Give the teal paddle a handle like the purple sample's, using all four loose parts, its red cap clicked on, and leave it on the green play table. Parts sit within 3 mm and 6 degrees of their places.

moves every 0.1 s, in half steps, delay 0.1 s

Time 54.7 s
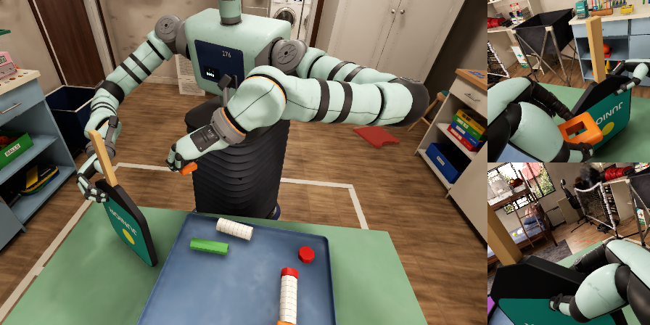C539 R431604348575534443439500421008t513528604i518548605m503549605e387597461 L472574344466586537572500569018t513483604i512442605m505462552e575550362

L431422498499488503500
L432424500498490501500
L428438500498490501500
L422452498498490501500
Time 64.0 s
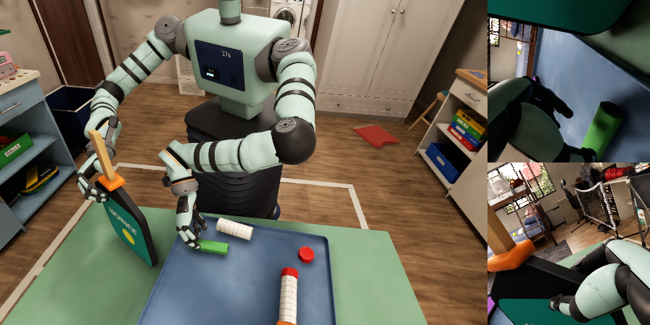C539 R431604348575534443439500421008t513528604i517548605m503549605e387597461 L480638345550586493515500599026t513488604i513434605m505464562e528568354

L499526503t500499500i500499500
L499524503t500501500i500499500
L500518500t500501500
L500512500
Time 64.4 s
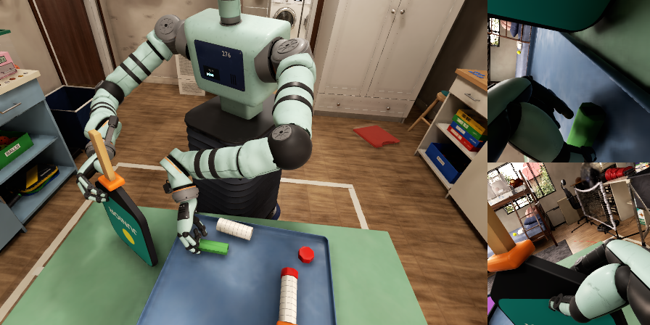C539 R431604348575534443439500421008t513528604i517548605m503549605e387597461 L480644345550586492515500599026t513487604i513434605m505464562e527573355

L501508502499500503500
hold
L501498502
hold
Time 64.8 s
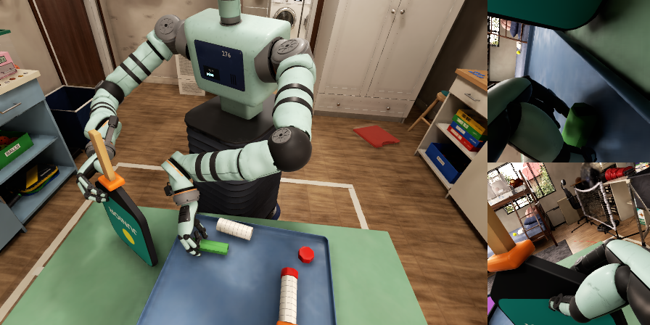C539 R431604348575534443439500421008t513528604i517548605m503549605e387597461 L480646346549587492515500599026t513487604i513434605m505464562e527574355

hold
Lt500495500i500505500
hold
Rt501533483m501489495 Lt500495500i500505500
Lt500496500i500505500
Lt500496500i500505500
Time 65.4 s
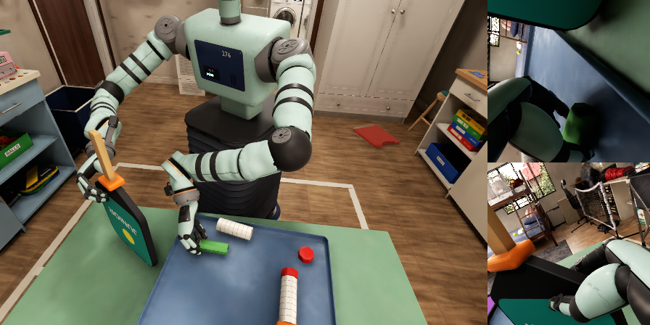C539 R431604348575534443439500421008t513528604i517548605m503549605e387597461 L480646346549587492515501599018t513482605i513440605m505464562e527574355

Lt500496500i500505500
Lt500496500i500505500
Lt500499500i500501500
Lt500492498i501508498m500500499
Lt501485496i502515495m500500497
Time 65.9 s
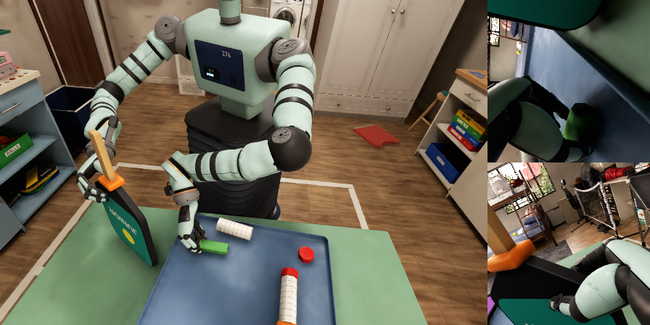C539 R431604348575534443439500421008t513528604i517548605m503549605e387597461 L480646346549587492515501599014t513480605i513443606m505464562e527574355

Lt502481494i503519493
Li503518494m500500497
L500492500t502481494i503518494m500500497
L500482500501502502500
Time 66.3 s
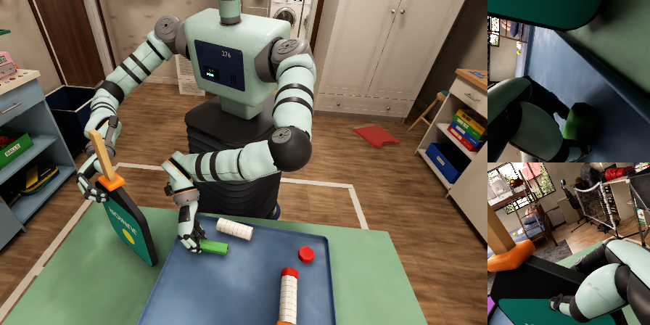C539 R431604348575534443439500421008t513528604i517548605m503549605e387597461 L480646346549587492515500599011t513478604i514444605m505464559e527574355

L498462501501504506500m500500497
L496442502502504512500
L492426502504506520500
L487414500506508528500m500500498
